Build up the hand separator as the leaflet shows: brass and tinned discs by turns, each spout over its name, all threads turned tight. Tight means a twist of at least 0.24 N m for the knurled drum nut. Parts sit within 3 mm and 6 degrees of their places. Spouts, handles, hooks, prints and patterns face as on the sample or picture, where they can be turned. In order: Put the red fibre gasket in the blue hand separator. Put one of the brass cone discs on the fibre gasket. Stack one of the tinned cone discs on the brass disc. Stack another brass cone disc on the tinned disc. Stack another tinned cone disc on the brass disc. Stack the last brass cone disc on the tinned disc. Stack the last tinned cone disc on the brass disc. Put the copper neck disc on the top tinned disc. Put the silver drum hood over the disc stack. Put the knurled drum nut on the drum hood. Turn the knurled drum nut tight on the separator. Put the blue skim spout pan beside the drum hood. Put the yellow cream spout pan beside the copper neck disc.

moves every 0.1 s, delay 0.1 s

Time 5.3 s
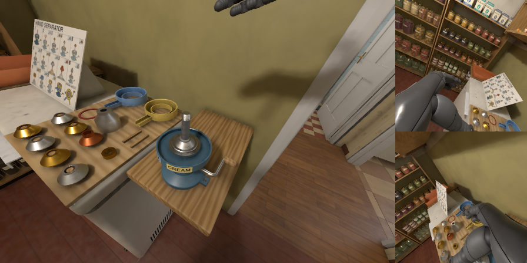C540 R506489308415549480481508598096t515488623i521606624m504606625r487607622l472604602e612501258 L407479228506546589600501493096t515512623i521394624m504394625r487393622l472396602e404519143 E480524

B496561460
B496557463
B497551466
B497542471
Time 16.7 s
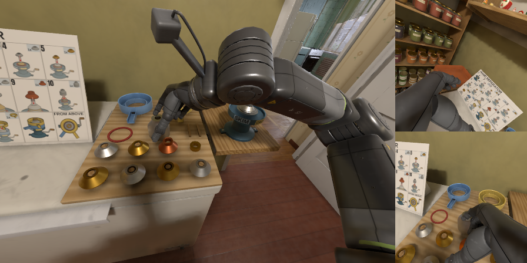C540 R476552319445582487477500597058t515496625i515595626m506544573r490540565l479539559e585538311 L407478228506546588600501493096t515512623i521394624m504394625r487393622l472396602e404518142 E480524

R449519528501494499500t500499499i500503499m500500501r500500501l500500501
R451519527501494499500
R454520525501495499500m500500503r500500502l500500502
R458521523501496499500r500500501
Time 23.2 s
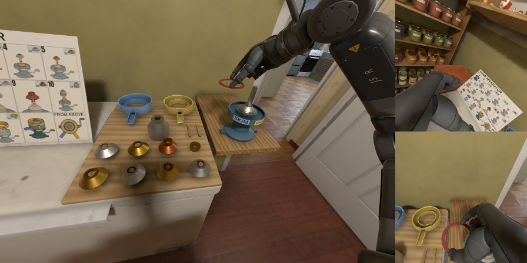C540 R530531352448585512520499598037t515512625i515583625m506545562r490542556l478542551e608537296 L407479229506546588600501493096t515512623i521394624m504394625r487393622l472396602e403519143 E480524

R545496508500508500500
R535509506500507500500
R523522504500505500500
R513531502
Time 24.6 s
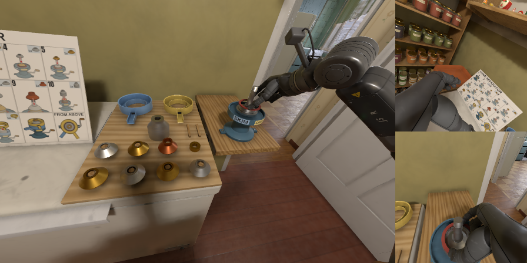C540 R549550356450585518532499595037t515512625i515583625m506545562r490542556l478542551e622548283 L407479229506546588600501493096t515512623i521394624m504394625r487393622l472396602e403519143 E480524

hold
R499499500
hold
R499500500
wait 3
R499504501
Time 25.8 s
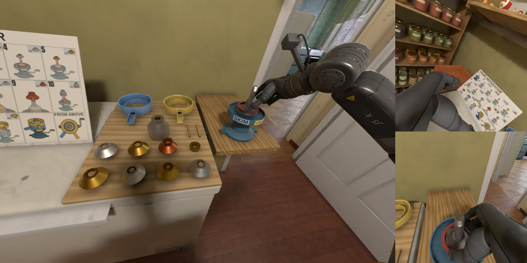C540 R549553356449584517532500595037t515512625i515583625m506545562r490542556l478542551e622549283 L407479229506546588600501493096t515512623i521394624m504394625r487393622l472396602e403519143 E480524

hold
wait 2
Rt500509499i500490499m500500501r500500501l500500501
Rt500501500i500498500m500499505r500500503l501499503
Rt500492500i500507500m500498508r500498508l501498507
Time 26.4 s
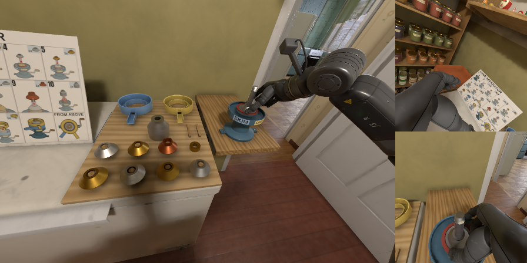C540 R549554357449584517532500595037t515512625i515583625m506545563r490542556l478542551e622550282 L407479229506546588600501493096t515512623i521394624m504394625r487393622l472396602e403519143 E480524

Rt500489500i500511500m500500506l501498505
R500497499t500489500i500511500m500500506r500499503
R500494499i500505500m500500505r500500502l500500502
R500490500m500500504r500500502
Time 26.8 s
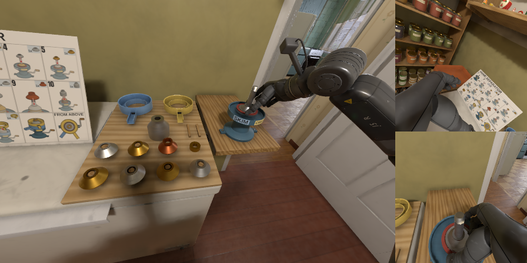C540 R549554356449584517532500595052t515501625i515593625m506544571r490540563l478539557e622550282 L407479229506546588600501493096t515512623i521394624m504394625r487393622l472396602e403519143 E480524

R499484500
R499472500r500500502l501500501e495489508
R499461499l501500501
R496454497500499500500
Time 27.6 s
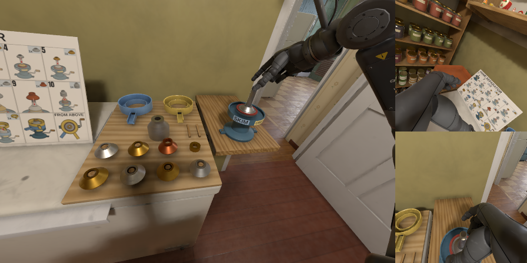C540 R543531353448584514527500596054t515500625i515593626m506544574r490540566l479539559e615541290 L407479229506546588600501493096t515512623i521394624m504394625r487393622l472396602e403519143 E480524

R458509476500489500500e493496506
R453516473500488500500
R452518472500487501500
R451520472500487501500
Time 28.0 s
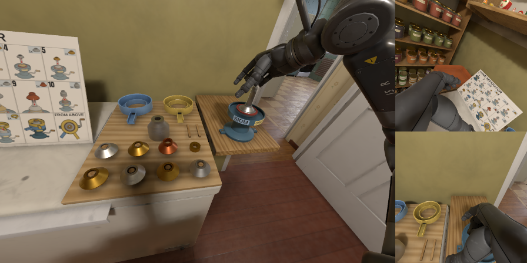C540 R528535344447584508514499599054t515500625i515593626m506544574r490540566l479539559e613540292 L407479229506546588600501493096t515512623i521394624m504394625r487393622l472396602e403519143 E480524

R452520473500487501500
R451519472500488501500
R452519472500488501500e482497515
R451519472500487500500
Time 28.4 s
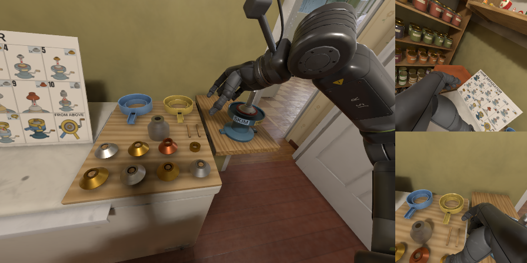C540 R509543333445584499497499600054t515500625i515593626m506544574r490540566l479539559e607540298 L407479229506546588600501493096t515512623i521394624m504394625r487393622l472396602e403519143 E480524

R452519472500487500500
R452519472500487501500
R452520472500488501500
R451520472500487501500e466500519
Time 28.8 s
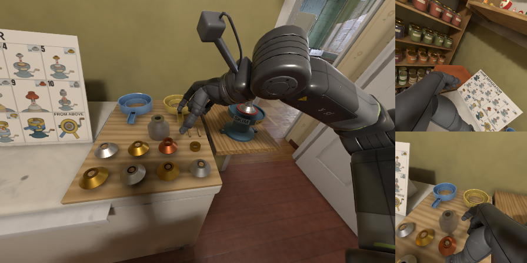C540 R490551322446583490480499598054t515500625i515593626m506544574r490540566l479539559e598539304 L407478229506546588600501493096t515512623i521394624m504394625r487393622l472396602e404519143 E480524

R452519472500488500500e463498518
R451519472500487501500
R451520472500487501500
R452519473500488501500
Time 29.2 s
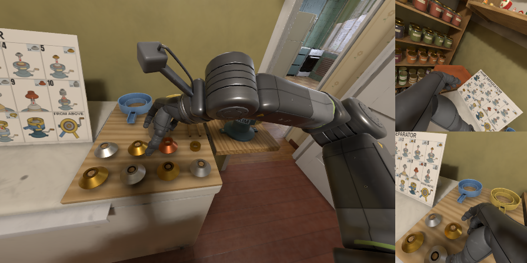C540 R471558311448583481464499593054t515500625i515593626m506544574r490540566l479539559e583539312 L407478228506546588600501493096t515512623i521394624m504394625r487393622l472396602e404518143 E480524

R453519472500488501500
R454518473501488501500
R458517476501489501500
R468513481500492501500e467504503
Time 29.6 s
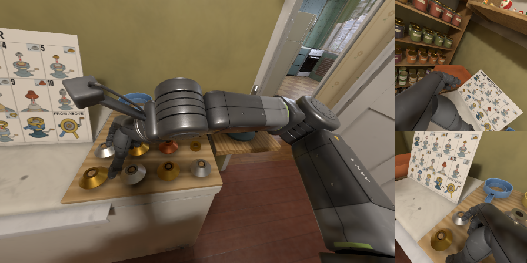C540 R453566300452583473449498586054t515500625i515593626m506544574r490540566l479539559e565542317 L407478228506546588600501493096t515512623i521394624m504394625r487393622l472396602e404518142 E480524

R479508487500495501500
R490503493500497500500
hold
hold
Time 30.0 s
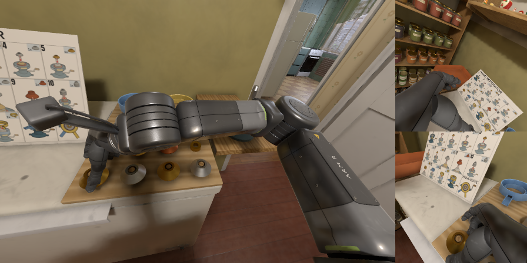C540 R445570295454583469443499582054t515500625i515593626m506544574r490540566l479539559e555543317 L407478228506546588600501493096t515512623i521394624m504394625r487393622l472396602e404518143 E480524

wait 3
R502498500
R503498500
hold
hold
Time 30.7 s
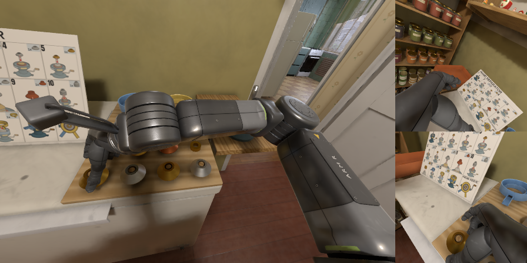C540 R445569295454583469443499582054t515500625i515593626m506544574r490540566l479539559e556543317 L407478228506546588600501493096t515512623i521394624m504394625r487393622l472396602e404518143 E480524

hold
R501503499t500502500i500498500
R501507499500500501500
R501512499t500506501i500493501m500500498r500500498l500500499
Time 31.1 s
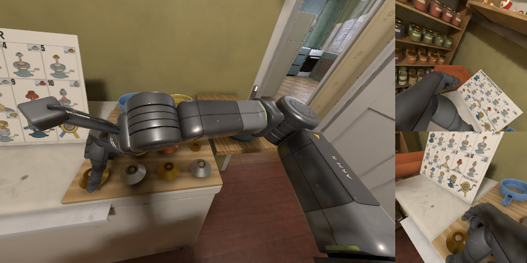C540 R446570295454583469443498582052t515501625i515592626m506544574r490540566l479539559e556543317 L407478228506546588600501493096t515512623i521394624m504394625r487393622l472396602e404518143 E480524

R501514499t500499500i500501500m500499500r500499500l500499500
R500514499t500503500i500497500m500500499r500500499
R501511499t500498499i500501499m500500501r500500501l500500501
R501506499t500501500i500499500
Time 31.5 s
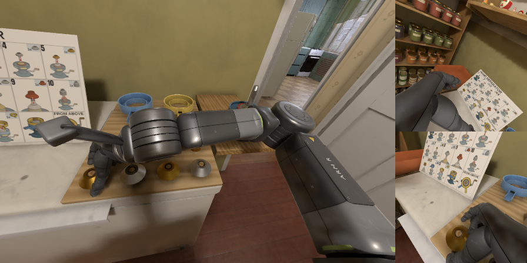C540 R445576295453583469443498582048t515503625i515589626m506543574r490540565l478539559e556547318 L407478228506546588600501493096t515512623i521394624m504394625r487393622l472396602e404518142 E480524

R501501500t500506500i500494500m500500499r500500499l501501499
Rt500501500i500501500m500500501r500500501l501500500
Rt500499500
Rm500500501r500500501
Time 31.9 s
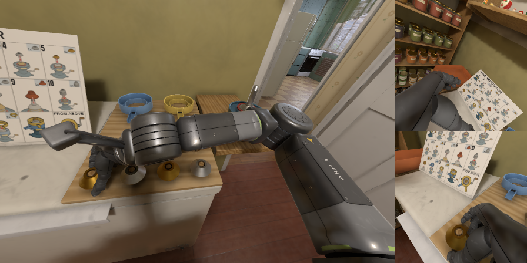C540 R445577295453583469443498582044t515506625i515587626m506543574r490540566l479539559e556548318 L407478228506546588600501493096t515512623i521394624m504394625r487393622l472396602e404518143 E480524

Rt500505500i500493500
Rt500510500i500489500
Ri500489500
Rt500509500i500496500
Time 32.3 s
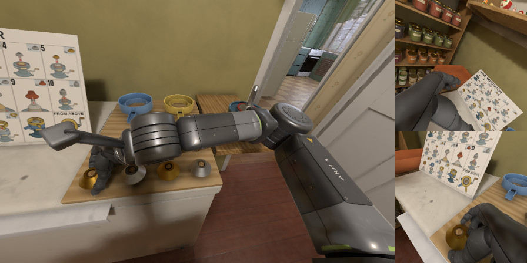C540 R445577295453583469443498582037t515510625i515581626m506543575r490540566l479539560e556548318 L407478228506546588600501493096t515512623i521394624m504394625r487393622l472396602e404518143 E480524

Rt500499500
Rt500503499i501494499m500500497r500500498l500500498
Rr500500497l500500497
Rt500505500i500494500m500500497r500500497
Rt501507500i500494500m500500497r500500497l501500497
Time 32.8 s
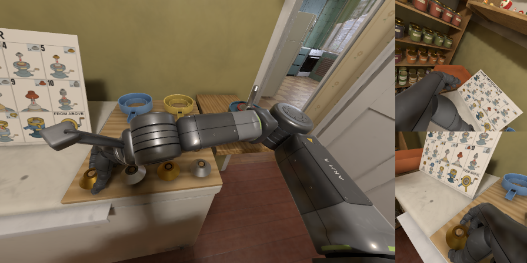C540 R445577295453583469443498582036t515510624i515579625m506544572r490540565l479539558e556548318 L407478228506546588600501493096t515512623i521394624m504394625r487393622l472396602e404518142 E480524

Rm500500497r500500497
Rm500500497r500500497l500501498
R502497500
R503491500500501500500m500500498r500501498l500501499
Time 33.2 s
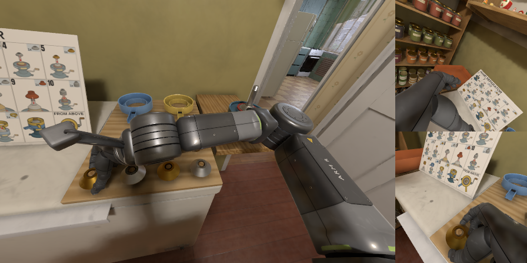C540 R445577295453583469443498582036t515511625i515579625m506544569r490540561l479539555e556548318 L407478228506546588600501493096t515512623i521394624m504394625r487393622l472396602e404518142 E480524

R506482502
R514473507500504500500
R525468514500507500500
R536468519500509500500
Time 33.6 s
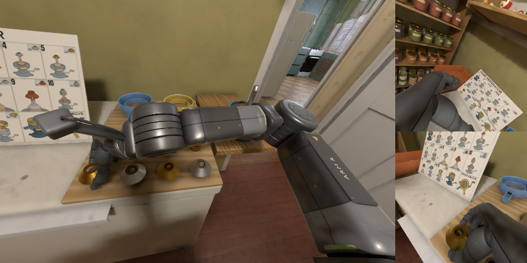C540 R448571296452583470445498583036t515511625i515579626m506544567r490541559l479540554e558544318 L407478228506546588600501493096t515512623i521394624m504394625r487393622l472396602e404518142 E480524

R543471522500510500500
R547475525500512500500e544487489
R548478526500513500500
R551480528500514500500
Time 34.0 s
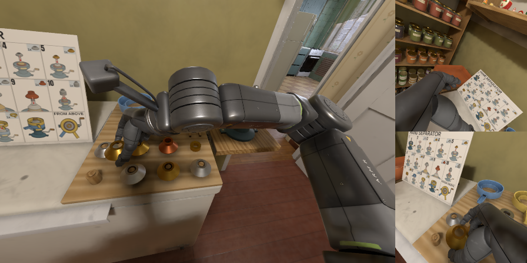C540 R462560305449583477457498590036t515511625i515579626m506544567r490541559l479540554e572539315 L407478229506546588600501493096t515512623i521394624m504394625r487393622l472396602e404518142 E480524

R552482528500513500500
R552482529500513500500
R552482529500513499500
R551481528500514499500
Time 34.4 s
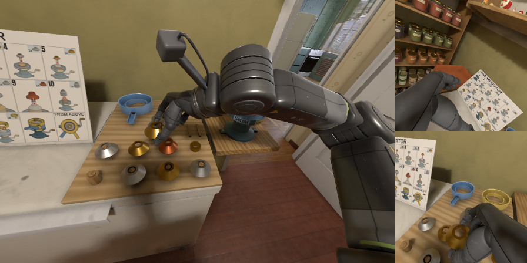C540 R481554316445582487474498596036t515511625i515579626m506544567r490541559l479540554e590539309 L407479229506546588600501493096t515512623i521394624m504394625r487393622l472396602e404519143 E480524

R551482528500514500500e534499478
R551482529500514500500
R552482529500514500500
R552481529500514500500
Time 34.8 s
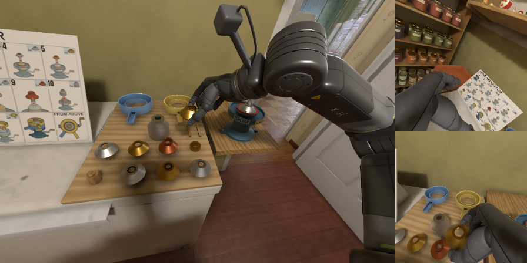C540 R501547328444582497492498600036t515511625i515579625m506544567r490541559l479540554e603539300 L407478228506546588600501493096t515512623i521394624m504394625r487393622l472396602e404519143 E480524

R551482529500514500500
R550482528500514499500
R550482528500514499500
R549483528500513500500
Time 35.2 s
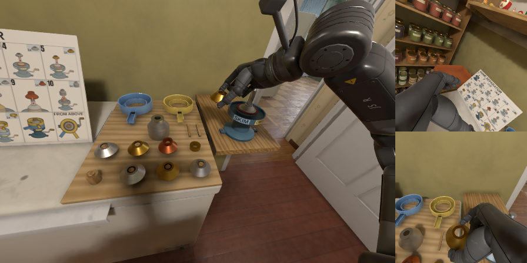C540 R521540340444583507511499599036t515511625i515579625m506544567r490541559l479540554e611541294 L407478228506546588600501493096t515512623i521394624m504394625r487393622l472396602e403519143 E480524

R548484527500513500500e511501488
R545486526500513500500e509500490
R541489523500512500500e507500492
R531495518500509500500e505501494
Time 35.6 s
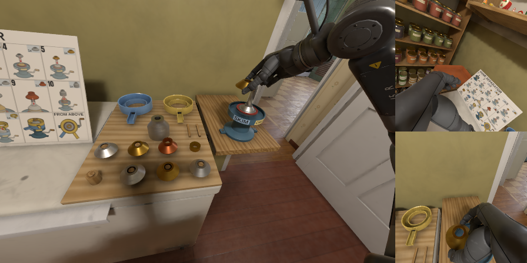C540 R541534352446582518530499595036t515511625i515579625m506544567r490541559l479540554e616542289 L407479229506546588600501493096t515512623i521394624m504394625r487393622l472396602e403519143 E480524

R521499512500506499500
R510501506
R504500502
hold
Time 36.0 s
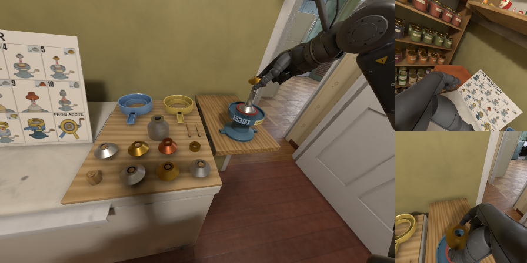C540 R549533356448583521536499593036t515511625i515579625m506544567r490541559l479540554e617542288 L407479229506546588600501493096t515512623i521394624m504394625r487393622l472396602e403519143 E480524

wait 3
R499499499
R498499499
hold
hold
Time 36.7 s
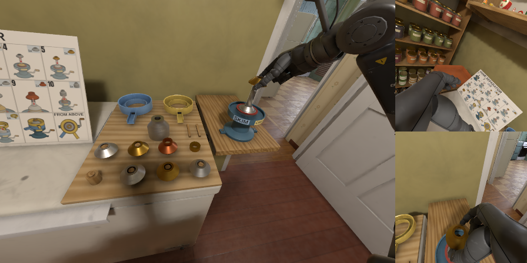C540 R549533356448583521536499593036t515511625i515579626m506544567r490541559l479540554e617542288 L407479229506546588600501493096t515512623i521394624m504394625r487393622l472396602e403519143 E480524

hold
R499505501
R499511501
R499516501
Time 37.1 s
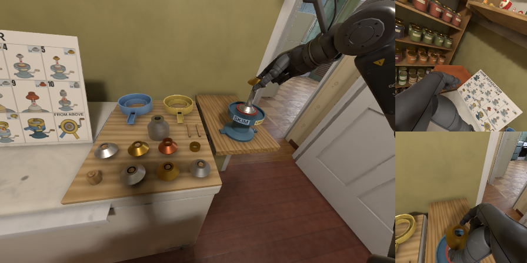C540 R549535357448583521536499593036t515511625i515579625m506544567r490541559l479540554e617542288 L407479229506546588600501493096t515512623i521394624m504394625r487393622l472396602e403519143 E480524

R499517500t499507500m500501499r500501499
R499520500
R500524500
R500527500
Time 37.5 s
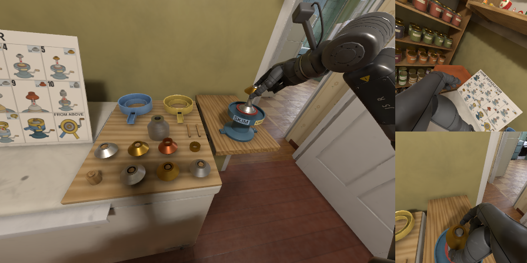C540 R548543357448583521536499593036t514511625i515579626m506545566r490542559l479540554e620546285 L407479229506546588600501493096t515512623i521394624m504394625r487393622l472396602e403519143 E480524

R500528500t501506499
R500523499
R500516499
hold
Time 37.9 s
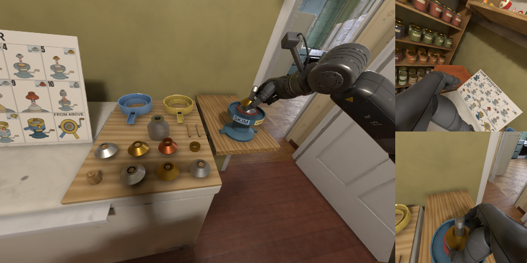C540 R548552357448583521536499593036t515511624i515579626m506545566r490542559l479540554e622549283 L407479229506546588600501493096t515512623i521394624m504394625r487393622l472396602e403519143 E480524

R499502500
hold
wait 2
R500500500t501505500i501495499
Rt500502500i500498500
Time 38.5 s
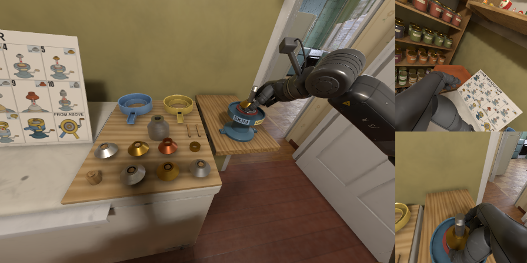C540 R548554357448583521536499593036t515511624i515579625m506545566r490542559l479540554e622549282 L407479229506546588600501493096t515512623i521394624m504394625r487393622l472396602e403519143 E480524

Rt500499500i500501500
R500498499t500499500i500502500
R500497499t500498500i500502500
R500494500t500497500i500504500m500500501r500500501l500500501
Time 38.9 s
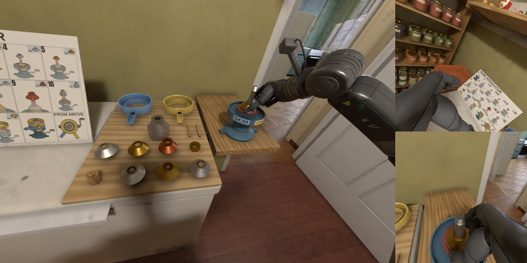C540 R548554357448583521536499593038t515510624i515581625m506545566r490542559l479540554e622549282 L407479229506546588600501493096t515512623i521394624m504394625r487393622l472396602e403519143 E480524

R500489500t500492500i500509500m500499504r500500502l500500502
R499483500t500494500m500499505r500500503
R498470499m500500505r500500503
R495459497500499500500m500500504r499500503l500500502
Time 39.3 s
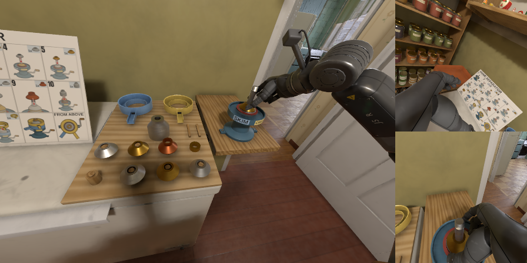C540 R548549357448583521536499593048t515503624i515589625m506544570r490542561l478540556e621548283 L407479229506546588600501493096t515512623i521394624m504394625r487393622l472396602e403519143 E480524

R489459492500497499500m500500503e487483514
R481468487500494499500t500501500r500500502l500500502e488483511 Le499499500
R470482480500490499500m500500501r500500502
R461496474500487500500
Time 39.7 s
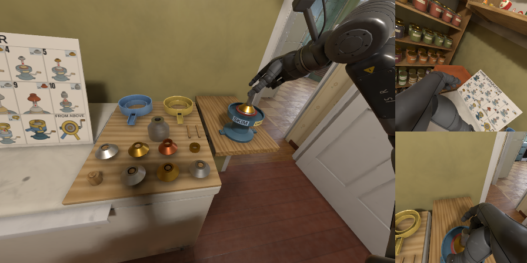C540 R543536354448583518531499595049t515503624i515590625m506544574r490541564l478540558e617543289 L407479229506546589600501493096t515512623i521394624m504394625r487393622l472396602e403519143 E480524

R454505469500485500500r500499501l501499501
R452511467500484500500r500499501
R451513466500483500500
R451514466499483500500l500500501e488496512
